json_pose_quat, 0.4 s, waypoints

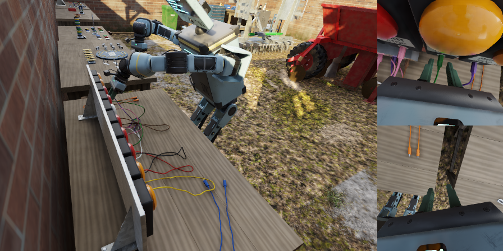R 387 -320 226, 8 2 -100, 40 -92 1, 32. L 662 24 138, 56 0 -83, 0 -100 0, 32. Base. Camera 786 1077 686, -43 -70 -57, -88 47 9
{"right": {"position": [0.387, -0.320, 0.226], "rotation": [0.002, -0.978, -0.204, -0.039], "gripper": 0.032}, "left": {"position": [0.662, 0.024, 0.138], "rotation": [0.001, 0.956, -0.001, 0.292], "gripper": 0.032}, "base": [0.000, 0.000, 0.000]}

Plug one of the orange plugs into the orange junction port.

{"right": {"position": [0.406, -0.285, 0.217], "rotation": [0.008, -1.000, 0.001, -0.015]}, "left": {"position": [0.594, 0.052, 0.202], "rotation": [0.003, 0.957, -0.001, 0.291]}}
